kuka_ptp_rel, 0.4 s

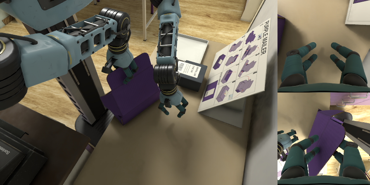R joints 88 21 -110 119 79 -73 -92, 311 -21 1035, -2 -1 -100, -98 -20 2, 24, tips 19 -20 131, 19 20 131, -19 20 131, -19 -20 131. L joints 57 12 -95 66 47 -64 -99, 511 50 870, 26 6 -96, 94 22 26, 36, tips 19 26 131, 19 -27 131, -19 -26 132, -19 26 131. Torso joints 879. Base. Camera 626 -309 1535, -36 43 -83, 80 59 -5

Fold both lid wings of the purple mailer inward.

R: PTP_REL {A1 0.39, A2 -2.62, A3 2.57, A4 -3.55, A5 4.22, A6 -1.94, A7 -1.80}
R: GRIP(23.7)
L: GRIP(36.6)
